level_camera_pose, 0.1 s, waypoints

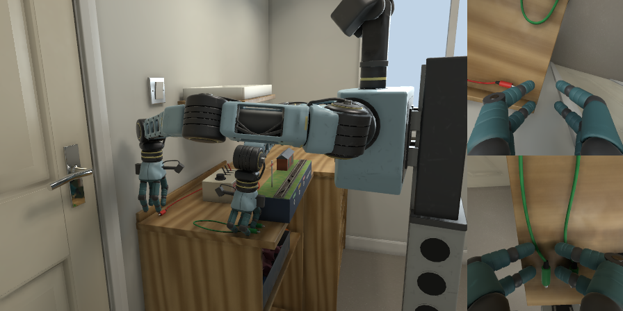R 16 423 896, -8 100 4, 38 0 92, 24, tips 19 -20 109, 19 20 109, -19 21 109, -19 -20 109. L -243 350 952, -3 100 0, -9 0 -100, 30, tips 19 23 131, 19 -23 131, -19 -23 131, -19 23 131. Base. Camera 418, -1 21 98, 100 3 0
R504606474492600504538500592024t500500500i500500500m500500500r500500500 L439587488497600500491500400030t500500500i500500500m500500500r500500500 B500500500

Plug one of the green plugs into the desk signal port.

R504606474492600503538500592024m500499501r500499500 L439587488498600500490499401031
